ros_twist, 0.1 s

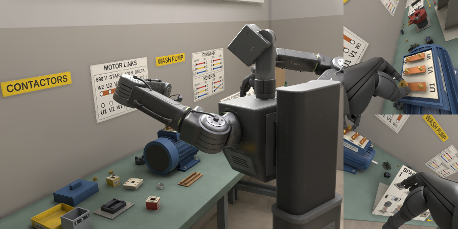R 382 -265 302, 0 0 -100, 100 0 0, 81, tips 13 -10 103, 18 89 104, 3 90 105, -11 90 102, -24 88 86. L 578 53 199, -2 1 -100, -84 54 2, 4, tips 16 -29 104, 13 -54 106, 6 -38 53, -9 -36 47, -18 -35 43. Base. Camera -687 822 599, 82 -52 -23, -55 -84 -7

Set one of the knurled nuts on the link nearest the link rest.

right_twist: {linear: {x: 0.000, y: 0.000, z: 0.000}, angular: {x: 0.00, y: 0.00, z: 0.00}}
right_gripper: {position: 0.081}
right_thumb: {thumb_x: 0.000, thumb_y: 0.000, thumb_z: 0.000}
right_index: {index_x: 0.000, index_y: 0.000, index_z: 0.000}
right_middle: {middle_x: 0.000, middle_y: 0.000, middle_z: 0.000}
right_ring: {ring_x: 0.000, ring_y: 0.000, ring_z: 0.000}
right_little: {little_x: 0.000, little_y: 0.000, little_z: 0.000}
left_twist: {linear: {x: 0.000, y: 0.000, z: 0.000}, angular: {x: 0.02, y: -0.02, z: -2.02}}
left_gripper: {position: 0.000}
left_thumb: {thumb_x: 0.000, thumb_y: 0.000, thumb_z: 0.000}
left_index: {index_x: 0.000, index_y: 0.000, index_z: 0.000}
left_middle: {middle_x: 0.000, middle_y: 0.000, middle_z: 0.000}
left_ring: {ring_x: 0.000, ring_y: 0.000, ring_z: 0.000}
left_little: {little_x: 0.000, little_y: 0.000, little_z: 0.000}
cmd_vel: {linear: {x: 0.000, y: 0.000}, angular: {z: 0.00}}
